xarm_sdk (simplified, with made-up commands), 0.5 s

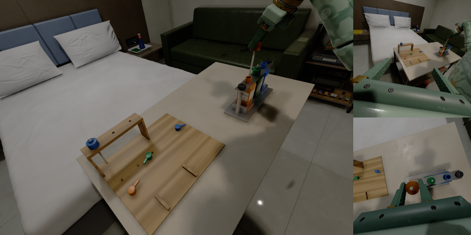R 38 -658 298, 29 -35 -89, -77 -63 0, 32. L 395 108 425, 14 -93 -35, -99 -13 -6, 110. Base. Camera 350 -117 509, -1 -74 -67, -99 12 -12
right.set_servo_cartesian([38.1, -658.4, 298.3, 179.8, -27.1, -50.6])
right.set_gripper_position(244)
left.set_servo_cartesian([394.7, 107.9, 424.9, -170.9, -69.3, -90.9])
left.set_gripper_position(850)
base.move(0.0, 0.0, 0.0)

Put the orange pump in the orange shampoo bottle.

right.set_servo_cartesian([38.7, -660.2, 228.5, 179.7, -27.2, -50.5])
right.set_gripper_position(0)
left.set_servo_cartesian([394.7, 107.8, 425.0, -170.8, -69.3, -90.9])
